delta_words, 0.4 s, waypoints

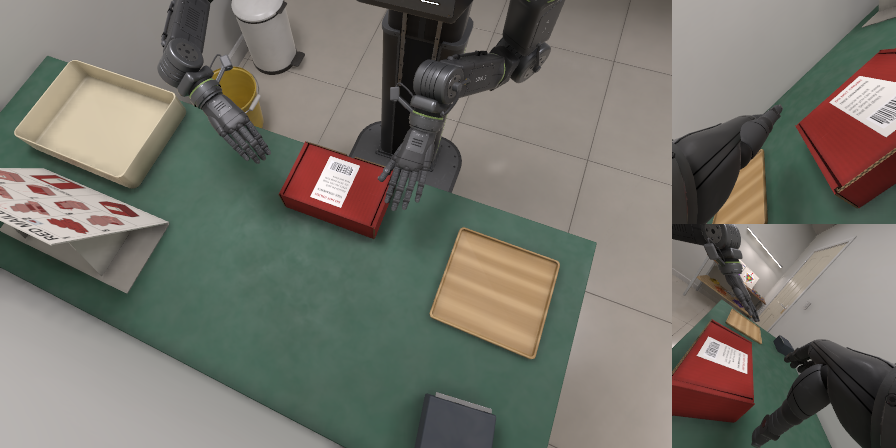R -236 684 442, 28 91 -30, 62 -41 -67, 81, tips 13 -11 103, 18 89 104, 3 90 105, -11 90 103, -23 85 87. L 72 749 383, -7 98 -16, 38 18 91, 24, tips 47 -87 63, 22 -118 85, 4 -129 86, -15 -122 82, -34 -103 72. Base. Camera 869, -9 93 35, 100 9 0

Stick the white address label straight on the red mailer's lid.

R right 0t500500500i500501500m500500500r500500500l500502499 L right 0 tipaway 0 open 34t503567538i496523517m500527517r503517514l505506507 B500500500
